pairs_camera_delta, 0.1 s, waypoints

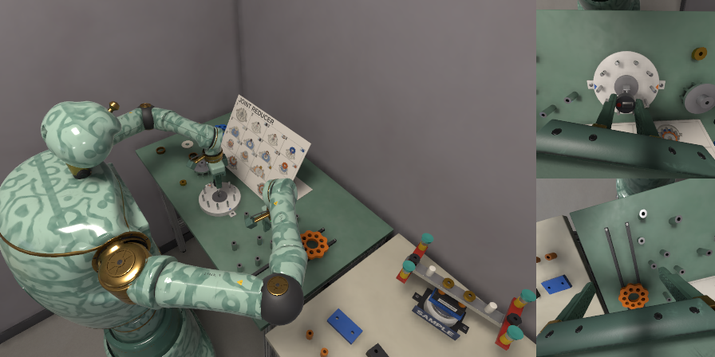R 31 186 998, 0 71 71, -59 -57 57, 110. L -189 12 1251, 0 70 71, -40 -65 64, 31. Base. Camera 1002, 0 -71 -71

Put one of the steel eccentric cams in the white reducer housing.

R: position x=+1 y=+0 z=+1 | L: position x=-1 y=+6 z=+7 rotation rx=-0.2 ry=-0.2 rz=-0.7 grip=-31 | base forward=+0 left=+0 turn_left=+0.1
